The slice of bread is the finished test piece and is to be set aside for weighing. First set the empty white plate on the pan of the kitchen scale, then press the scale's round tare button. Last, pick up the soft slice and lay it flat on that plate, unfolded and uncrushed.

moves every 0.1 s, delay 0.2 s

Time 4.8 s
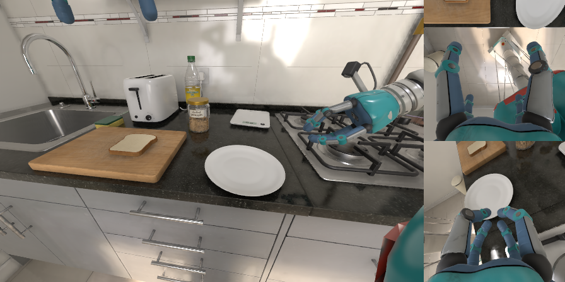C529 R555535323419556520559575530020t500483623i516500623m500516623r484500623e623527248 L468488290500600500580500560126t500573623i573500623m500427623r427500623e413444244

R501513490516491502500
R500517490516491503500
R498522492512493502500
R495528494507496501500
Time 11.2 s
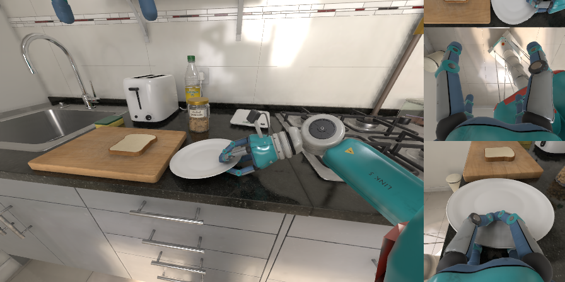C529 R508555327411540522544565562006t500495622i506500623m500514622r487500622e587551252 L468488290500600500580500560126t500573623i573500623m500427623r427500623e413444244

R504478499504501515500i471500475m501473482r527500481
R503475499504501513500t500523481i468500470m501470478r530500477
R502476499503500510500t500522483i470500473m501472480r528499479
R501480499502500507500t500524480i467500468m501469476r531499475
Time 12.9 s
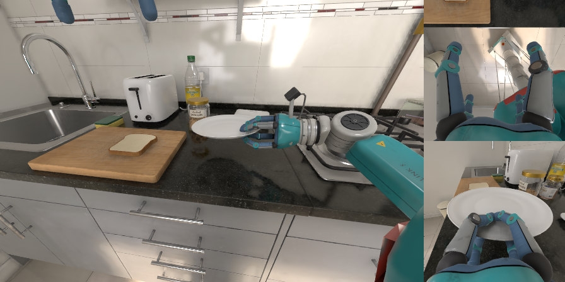C529 R525540343410514542539570560006t500495622i506500623m500514622r488500622e589550253 L468488290500600500580500560126t500573623i573500623m500427623r427500623e413444244

R526495538501511500500i463499458m501465471r535498469
R524496540500511501500i463499458m501465471r535498469
R522497542500511501500i463499458r535498469
R519498542501509500500i463499458m501465472r535498470
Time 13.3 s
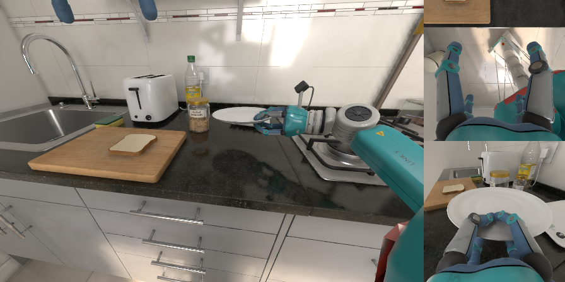C529 R537538360419514557549570552006t500495622i506500623m500514622r488500622e590550262 L468488290500600500580500560126t500573623i573500623m500427623r427500623e413444244

R515500543501508500500i463499458m501465472r535498470
R512500544500507501500i463499458m501465472r535498470e492497533
R511500545500507501500i462499458m501466472r535498470e490495535
R511501545500507500500i462498457m501466472r535498470e491493535
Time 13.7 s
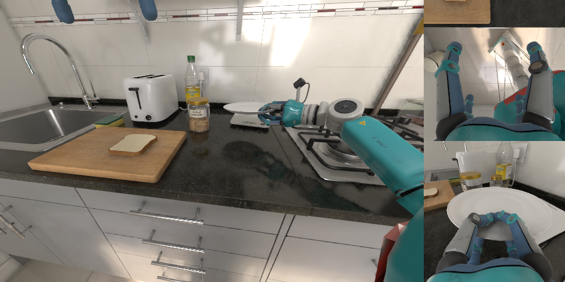C529 R544538379427514567555570545006t500495622i506500623m500514622r488500622e588549275 L468488290500600500580500560126t500573623i573500623m500427623r427500623e413444244

R512501545501507500500i462498457m501466472r535498470e492491534
R512501544501507500500i462498457m501466472r535498470e491489535
R510502542500507500500i462498457m501466472r535497470e491488533
R508504536499506499500i462498456m501466472r535497470e492487530
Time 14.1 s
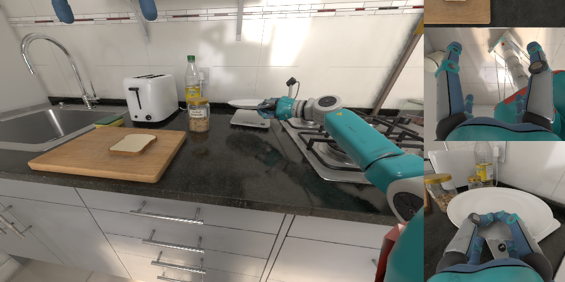C529 R550539400434514574559570540006t500495622i506500623m500514622r488500622e585544291 L468488290500600500580500560126t500573623i573500623m500427623r427500623e413444244

R506508525498504497500i462498456m501466473r535497470e495490521
R504512513496502496500i462498456m501466473r535497470e498493513
R502514504494501496500i462498456m501466473r535497470e501496506
R501512500493500495500i462498456m501466473r535497470e503496504
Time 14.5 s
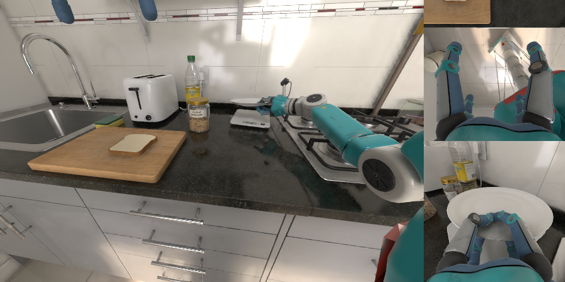C529 R553543414440518578564569533006t500495622i506500623m500514622r488500622e582540300 L468488290500600500580500560126t500573623i573500623m500427623r427500623e413444243

R500510499491500493500i462498455m501466473r535497470e506495505
R500508499489500492500i462498455m501466473r535497470e507494507
R501505499490500492500i462498455m501466473r535497470
R501506498491500492500t500521484i467498469m501473482r528498480
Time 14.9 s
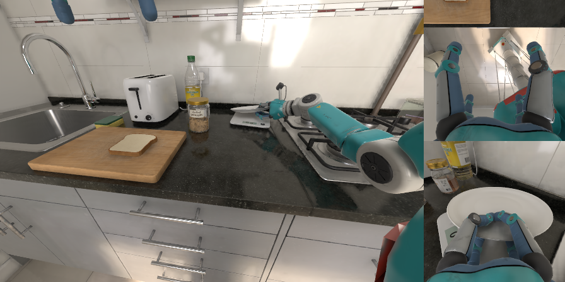C529 R554550415444535575571567523006t500495622i506500623m500514622r488500622e585538303 L468488290500600500580500560126t500573623i573500623m500427623r427500623e413444244

R501506499494500495500t500508496i486499492m500489495r511499495
Rt500499500i501500500m500500499r499500500
Rt500497500i502500500m500501499r499500499
Rt500496500i503500500m500502499r497500499
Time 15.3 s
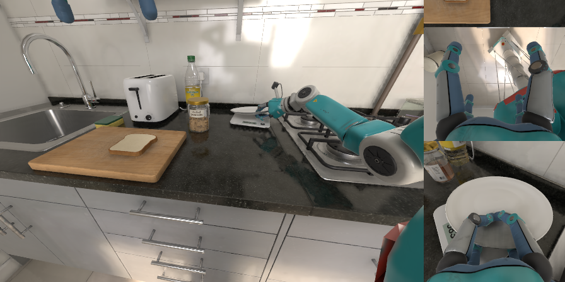C529 R554552415446544572576563518008t500494622i507500623m500516623r486500623e586536305 L468488290500600500580500560126t500573623i573500623m500427623r427500623e413444244

Rt500496499i503500499m500504499r497500499
Rt500492500i508500499m500506500r495500500
Rt500492501i510500500m500508501r494500501
Rt500494501i507500501m500509502r493500501
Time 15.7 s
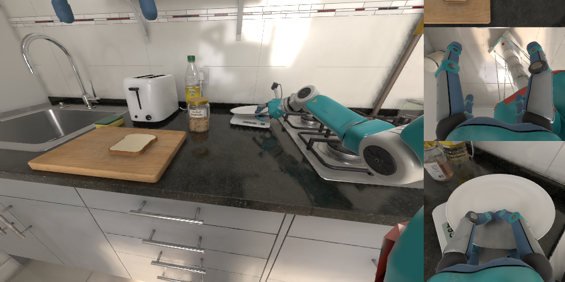C529 R554552415446545571576563517013t500490622i510500623m500516622r484500622e586536305 L468488290500600500580500560126t500573623i573500623m500427623r427500623e413444244

Rt500498501i503500501m500510502r493500501
Rm500509502r494500501
Ri499500500m500509502r494500501
Rm500509502r495500502
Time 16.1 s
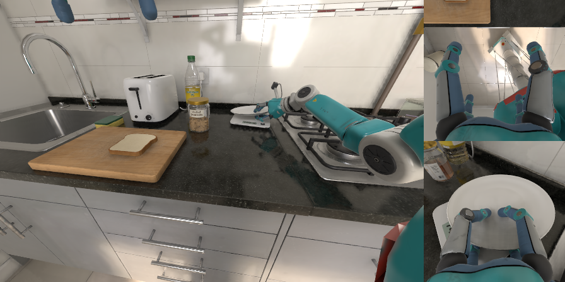C529 R554551415446545571576563517024t500483623i518500623m500521622r479500622e586536305 L468488290500600500580500560126t500573623i573500623m500427623r427500623e413444244

hold
hold
R505502493m500508502
R510501487r497500501
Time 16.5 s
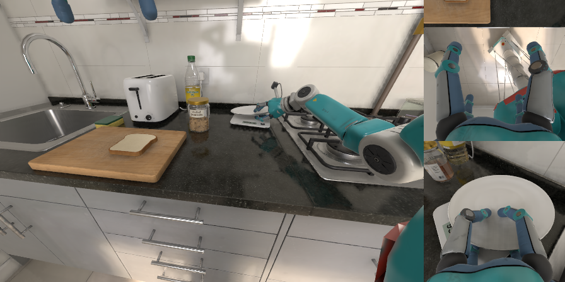C529 R554551415446545571576563517025t500484623i517500623m500522623r477500623e586536305 L468488290500600500580500560126t500573623i573500623m500427623r427500623e413444244

R513501484
R513501483r499500500
R513500483m500505501
R513499483t500494500i506500500m500511500r494500499e508506484
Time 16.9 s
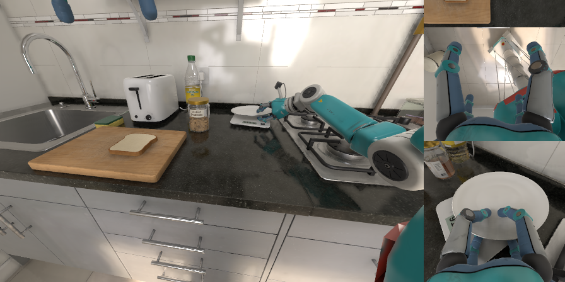C529 R557551411446545571576563518028t500484623i517500623m500525624r475500624e590537300 L468488290500600500580500560126t500573623i573500623m500427623r427500623e413444244

R514494483t500485500i514500500m500519499r484500499e508505484
R514489482500500500500t500478500i522500500m500529497r476500499
R510483484500500497500t500477500i524500500m500522498r476500499
R506480487501499493500m500508499r488500500
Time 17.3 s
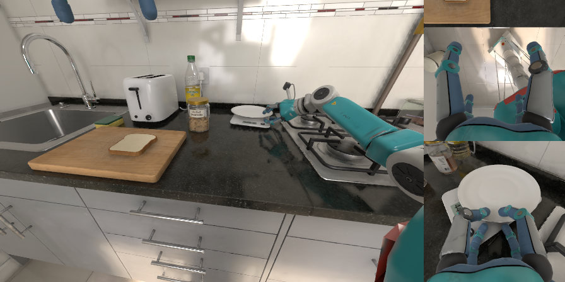C529 R562550403446545571576563517048t500475623i524500623m500537624r468500623e595539293 L468488290500600500580500560126t500573623i573500623m500427623r427500623e413444244

R499484492501496489500m500497501r498500500
R493491497501495485500m500493501r503500500
R490495501500494484500
R488496501500494484500r502500500
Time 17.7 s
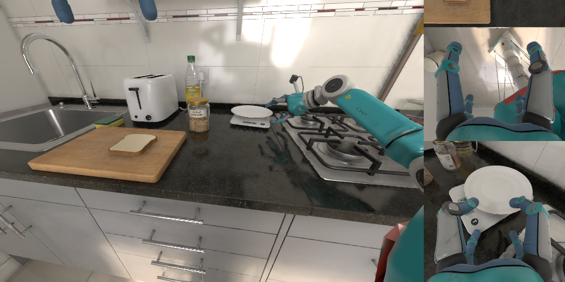C529 R563544399450551570583552521080t500456623i543500623m500549623r453500623e600537293 L468488290500600500580500560126t500573623i573500623m500427623r427500623e413444244

R488497501500493484500
R488498501500493484500e498491514
R488497502500492484500
R487497501500492485500
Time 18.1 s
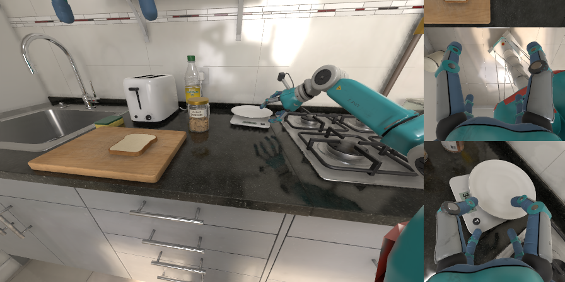C529 R558543399459564565591528530076t500456623i544500623m500545623r455500623e601533299 L468488290500600500580500560126t500573623i573500623m500427623r427500623e413444244

R488497501499492485500
R488497501499492485500
R491497501499493488500
R493498500498495491500
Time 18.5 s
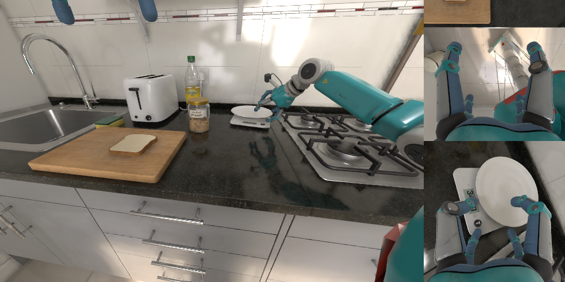C529 R553543400466572561591510539076t500456623i544500623m500545623r455500623e600527306 L468488290500600500580500560126t500573623i573500623m500427623r427500623e413444244

R496498500499497495500
hold
hold
R500499499500500500500
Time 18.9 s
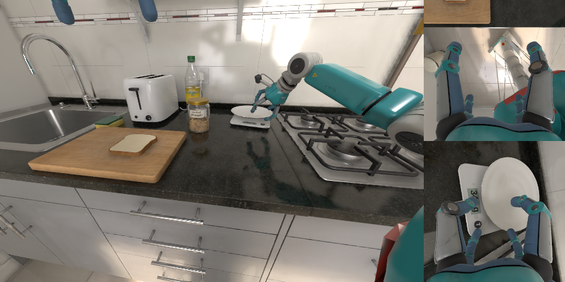C529 R550543400471576558589500545076t500456623i544500623m500545623r455500623e599525309 L468488290500600500580500560126t500573623i573500623m500427623r427500623e413444244

hold
hold
R497503503
R494508506
R495510505
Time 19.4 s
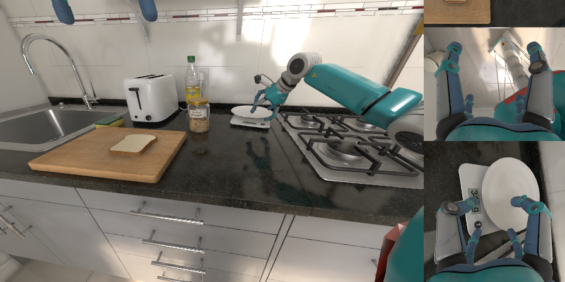C529 R550544400471577557589500545076t500456623i544500623m500545623r455500623e599525310 L468488290500600500580500560126t500573623i573500623m500427623r427500623e413444244

R498510501
R500509499
R501508499
R500505499e497505498
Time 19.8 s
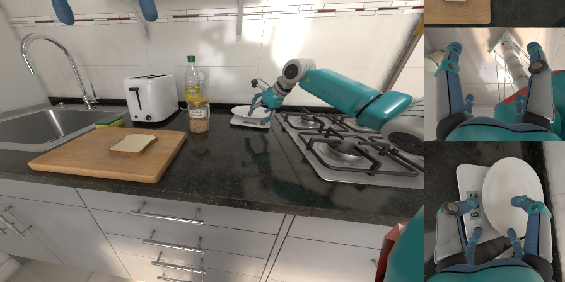C529 R548549402471576558589500545076t500456623i544500623m500545623r456500623e597526310 L468488290500600500580500560126t500573623i573500623m500427623r427500623e413444244

R500501499
R502492498r496500501
R503481494t500504500i496500500m500496500r503500501
R500471489500499501500t500512500i488500500m500488500r512500500
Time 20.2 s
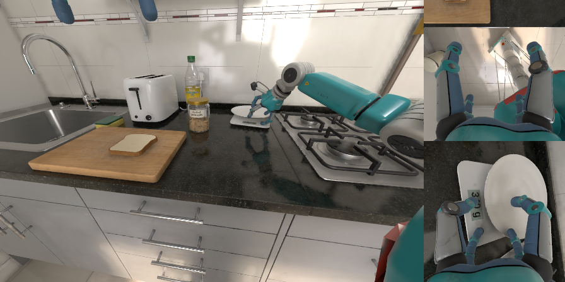C529 R548549402471577557589500545076t500456623i544500623m500545623r459500622e597527309 L468488290500600500580500560126t500573623i573500623m500427623r427500623e413444244

R494468483499499501500t500512500r512500500
R481476477497498502500t500511500i488500500m500488500r510500500e498500501
R467486471496496504500i495500500m500495500e491507500
R460492467495495505500t500501500i498500500r501500500e488509499
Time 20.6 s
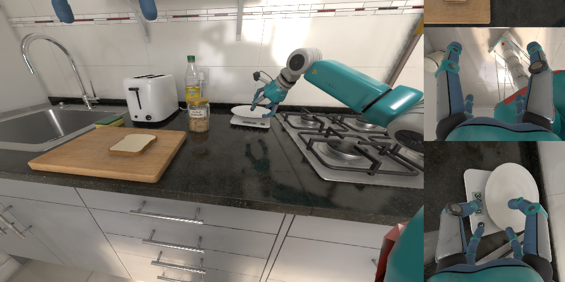C529 R547538396470577556589501546057t500466623i535500623m500536623r466500623e599524310 L468488290500600500580500560126t500573623i573500623m500427623r427500623e413444244

R460494466495495505500t500506498i492500498m500492498r509500498e486508500
R460494467495495504500t500501500i498500500m500497500r501500500e484508501
R459494467494495504500e482508503
R458494468494495505500e480508503
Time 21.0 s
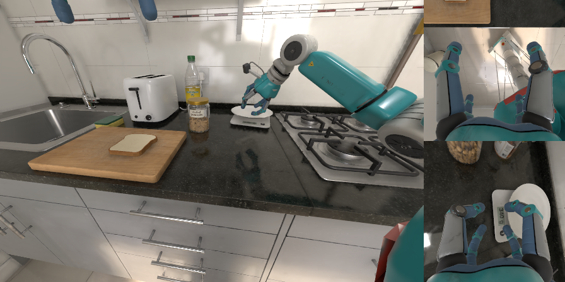C529 R530536382461578548585511552045t500471623i529500623m500530623r472500623e593528310 L468488290500600500580500560126t500573623i573500623m500427623r427500623e413444244

R459495469495496505500e478508502
R459496472495496504500e475507503
R457497476495495504500e472506505
R456499480496495504500e471505505
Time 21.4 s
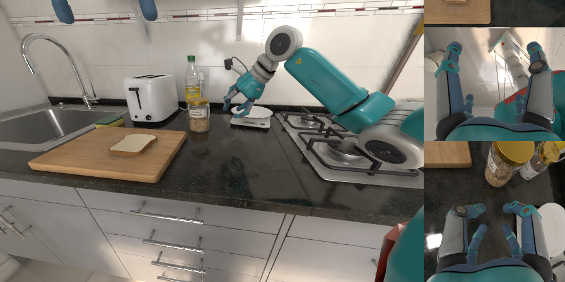C529 R510534366452579537580522556045t500471623i529500623m500529623r471500623e583532311 L468488290500600500580500560126t500573623i573500623m500427623r427500623e413444244

R457500483496496504500e470504504
R457501486496497504500e469502504
R457502489496496503500e468501503
R457502490496496503500e468500503
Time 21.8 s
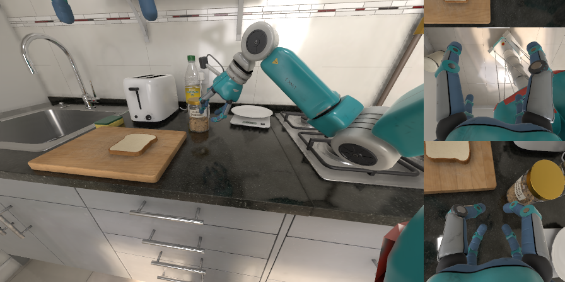C529 R493534359446579530575529559045t500471623i529500623m500529623r471500623e571533313 L468488290500600500580500560126t500573623i573500623m500427623r427500623e413444244

R457501490496496503500e469499502
R458502490496497504500e469498500
R458502490496497504500e469498499
R458502490496496503500e469496499
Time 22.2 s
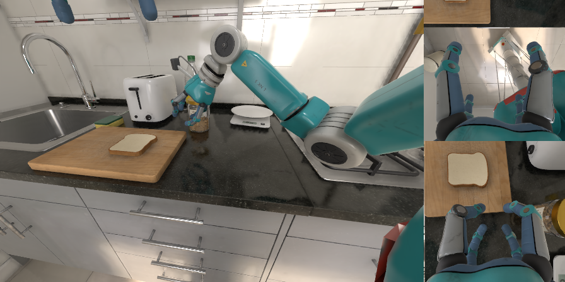C529 R474536355441578522570536561045t500471623i529500623m500529623r471500623e557533314 L468488290500600500580500560126t500573623i573500623m500427623r427500623e413444244

R457502490496496503500e469495499
R459501490497497503500e471494498
R462501490497497503500e473494497
R472500493498497503500
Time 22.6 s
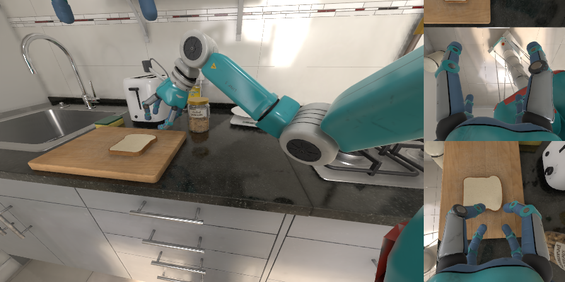C529 R455537351437576514565543562045t500471623i529500623m500529623r471500623e543530314 L468488290500600500580500560126t500573623i573500623m500427623r427500623e413444244

R483500495498498502500
R492500497
hold
R500498499
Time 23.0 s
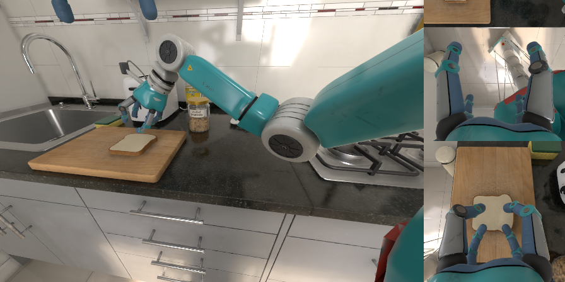C529 R444538349434574509562547563045t500471623i529500623m500529623r471500623e537528313 L468488290500600500580500560126t500573623i573500623m500427623r427500623e413444244

hold
hold
hold
R495504499
R489510499
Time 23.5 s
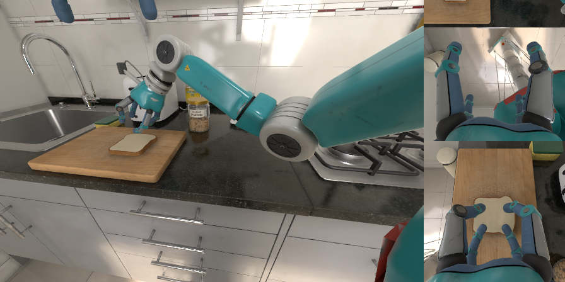C529 R444538349434574509562547563045t500471623i529500623m500529623r471500623e537528313 L468488290500600500580500560126t500573623i573500623m500427623r427500623e413444244

R484514499
R485516499
R491515499
R497511499
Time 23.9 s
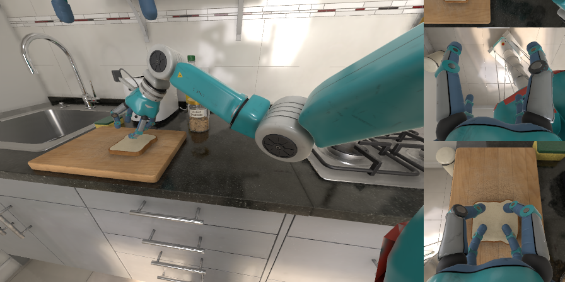C529 R438545349434574509562547563045t500471623i529500623m500529623r471500623e533528312 L468488290500600500580500560126t500573623i573500623m500427623r427500623e413444244

R500507499
R501505499
R505502499
R508500499
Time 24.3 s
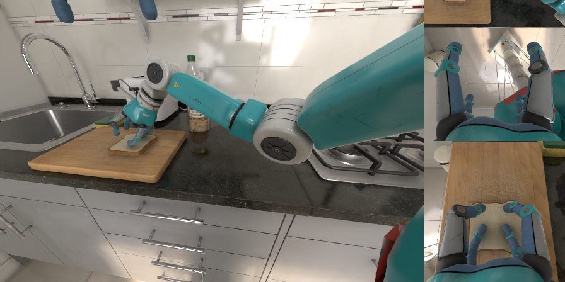C529 R437548349434574509562547563045t500471623i529500623m500529623r471500623e533529311 L468488290500600500580500560126t500573623i573500623m500427623r427500623e413444244

R507498499
hold
hold
hold
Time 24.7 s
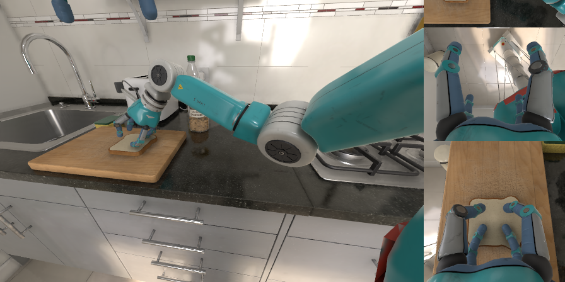C529 R439548349434574509562547563045t500471623i529500623m500529623r471500623e535530311 L468488290500600500580500560126t500573623i573500623m500427623r427500623e413444244

R505499498e502504496
R511500498
R519500497
R525499497
R528499496
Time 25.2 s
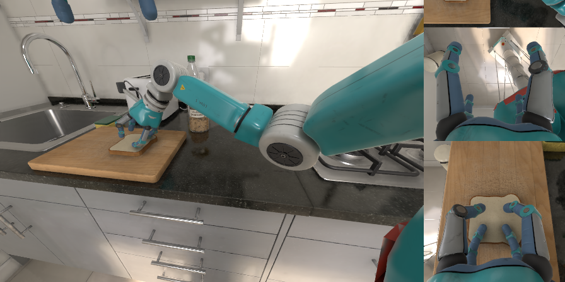C529 R442549348434574509562547563045t500471623i529500623m500529623r471500623e538532310 L468488290500600500580500560126t500573623i573500623m500427623r427500623e413444244

R528499496
R528499496
R527499496
R523499497e517508494
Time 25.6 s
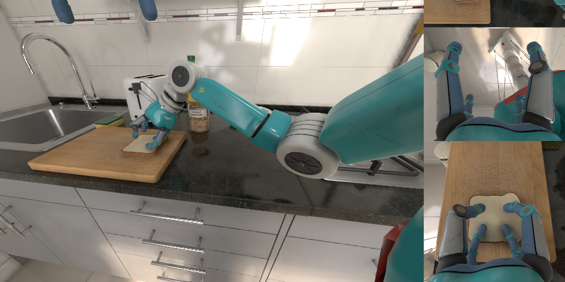C529 R454549346434574509562547563045t500471623i529500623m500529623r471500623e549536308 L468488290500600500580500560126t500573623i573500623m500427623r427500623e413444244

R516499497
R508499498
R503497499m500501500
R502491500
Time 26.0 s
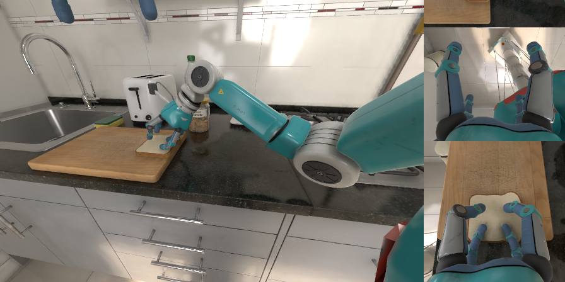C529 R462549345434574509562547563045t500471623i529500623m500529623r471500623e554538307 L468488290500600500580500560126t500573623i573500623m500427623r427500623e413444244

R504484499500500502500
R514485498501500507500
R526491496502501512500
R533496495502501515500
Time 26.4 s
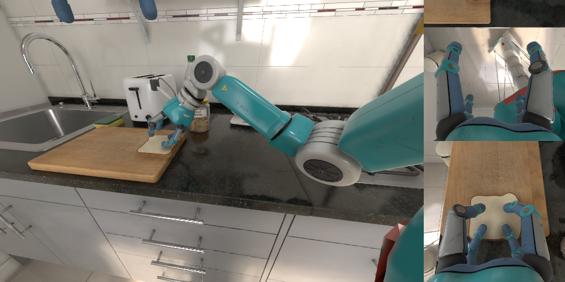C529 R464545345432573509561549563046t500471623i529500623m500530623r471500623e557539307 L468488290500600500580500560126t500573623i573500623m500427623r427500623e413444244

R533500495502500516500e537517468
R525510496503499516500
R516518497503499515500
R509519498502500512500
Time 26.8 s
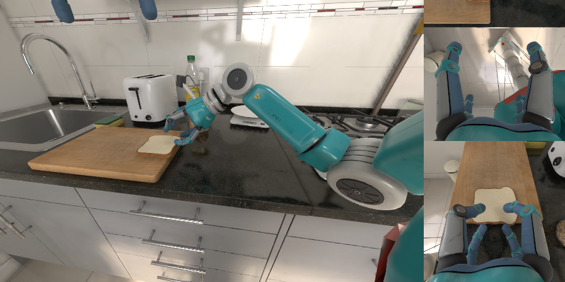C529 R477544343418556512549559564046t500471623i529500623m500530623r471500623e572546294 L468488290500600500580500560126t500573623i573500623m500427623r427500623e413444244

R505514498501500508500
R502507499
R501502499500500501500
hold
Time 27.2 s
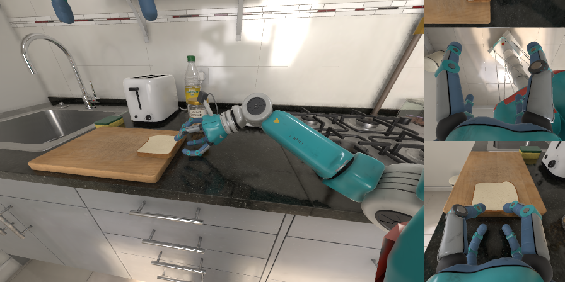C529 R480551343410543513540564566046t500471623i529500623m500530623r471500623e577548287 L468488290500600500580500560126t500573623i573500623m500427623r427500623e413444244

hold
hold
R496490501499500497500
R491481502499500493500
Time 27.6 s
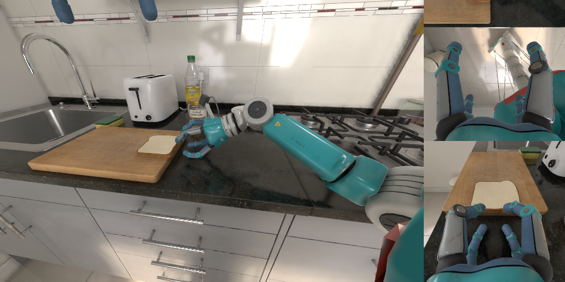C529 R480551343410542513539564566046t500471623i529500623m500530623r471500623e577548287 L468488290500600500580500560126t500573623i573500623m500427623r427500623e413444244

R483476502499500490500
R476476503498500488500e471489530
R470484504498500489500e465488527
R467496503499500490500e466489520
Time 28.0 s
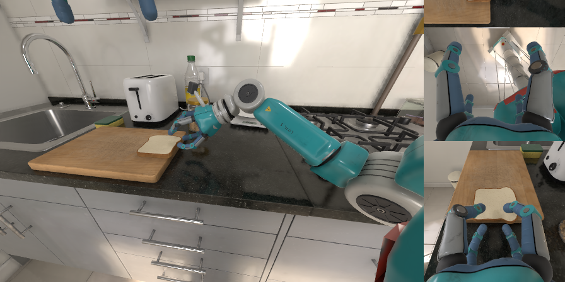C529 R473543344417554511547560565046t500471623i529500623m500530623r471500623e569545297 L468488290500600500580500560126t500573623i573500623m500427623r427500623e413444244

R470504503499500492500
R476507502499500495500
R486509501500500497500
R496509500
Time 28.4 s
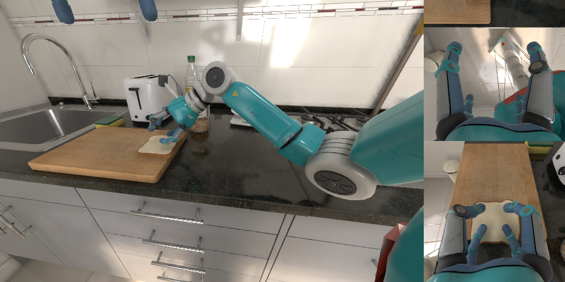C529 R461545345423563510554555564046t500471623i529500623m500530623r471500623e556540304 L468488290500600500580500560126t500573623i573500623m500427623r427500623e413444244

R500507499
R501505499
R504502499
R507500498
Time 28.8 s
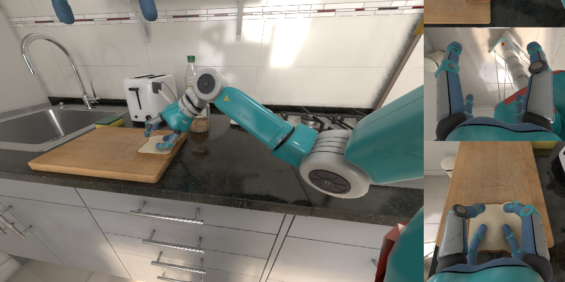C529 R459548346424564511555554564046t500471623i529500623m500530623r471500623e555541303 L468488290500600500580500560126t500573623i573500623m500427623r427500623e413444244

hold
R503499499
hold
hold
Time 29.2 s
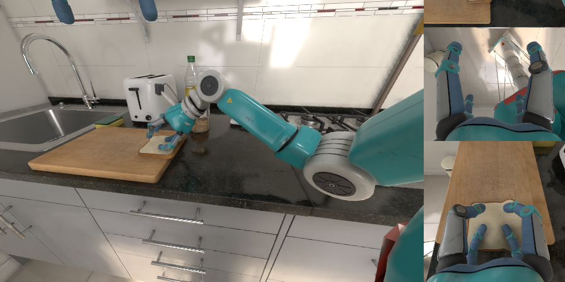C529 R461549345424564511555554564046t500471623i529500623m500530623r471500623e557541303 L468488290500600500580500560126t500573623i573500623m500427623r427500623e413444244

R502499500
R504499499
R506499499m500499500
R507499499
hold
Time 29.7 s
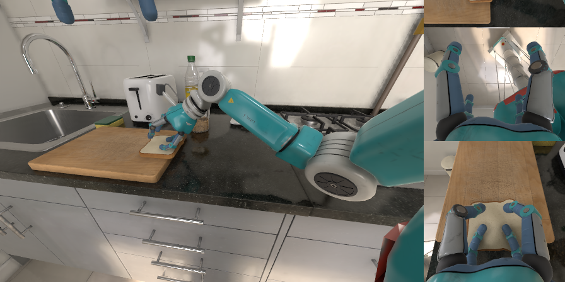C529 R462549345424564511555554564045t500471623i529500623m500530623r471500623e558541303 L468488290500600500580500560126t500573623i573500623m500427623r427500623e413444244

R502498499
R501492499m500501500
R503485499
R512485498500500503500e508503497
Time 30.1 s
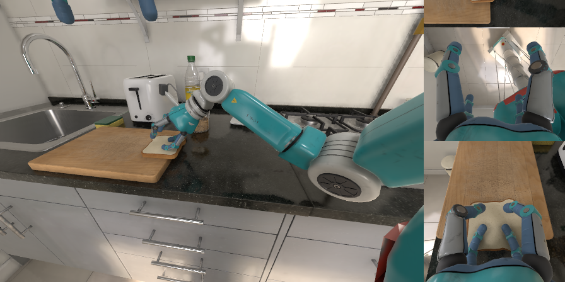C529 R464548345424564511555554564044t500471623i529500623m500529623r471500623e559541303 L468488290500600500580500560126t500573623i573500623m500427623r427500623e413444244

R524489496501500506500e520508488
R533495495501500508500
R534499495501500509500
R526510495501500511500
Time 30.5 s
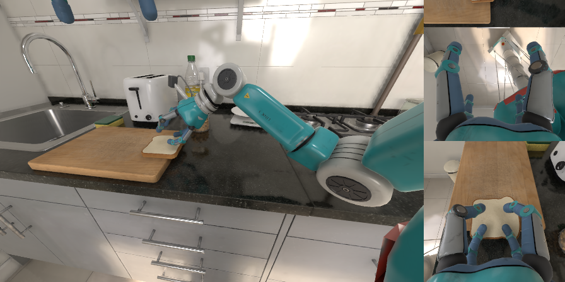C529 R472543344420559511551557564045t500471623i529500623m500530623r471500623e567544299 L468488290500600500580500560126t500573623i573500623m500427623r427500623e413444244

R517519497502500513500
R509519498502500510500
R504513499501500506500
R501506499501500503500
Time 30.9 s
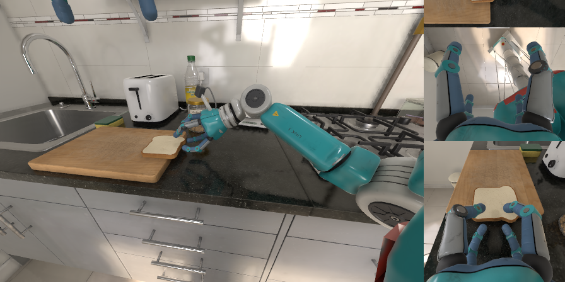C529 R480549343412545513541563566045t500471623i529500623m500530623r471500623e577547289 L468488290500600500580500560126t500573623i573500623m500427623r427500623e413444244

R501502499500500502500
hold
R500499500500500500500
hold
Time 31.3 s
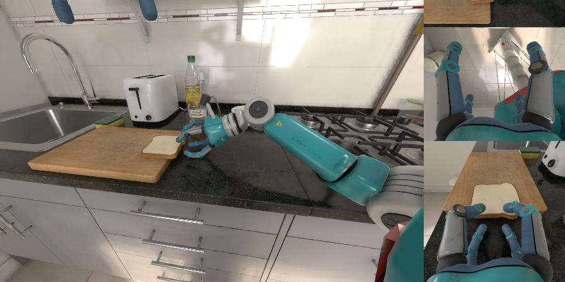C529 R481551343410542513539564566045t500471623i529500623m500530623r471500623e578548287 L468488290500600500580500560126t500573623i573500623m500427623r427500623e413444244

hold
hold
Re509496507
R501498500e518489516
